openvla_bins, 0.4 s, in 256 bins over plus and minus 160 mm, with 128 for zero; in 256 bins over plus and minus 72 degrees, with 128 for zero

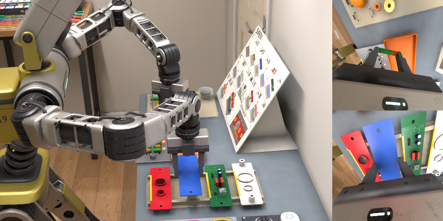R 62 167 1499, 5 88 47, 100 -5 0, 57. L 17 9 1794, 5 88 47, 91 15 -38, 49. Base. Camera 912, -5 -88 -47

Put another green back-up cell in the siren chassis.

128 128 128 128 128 128 118 88 159 85 127 97 112 97 128 128 128
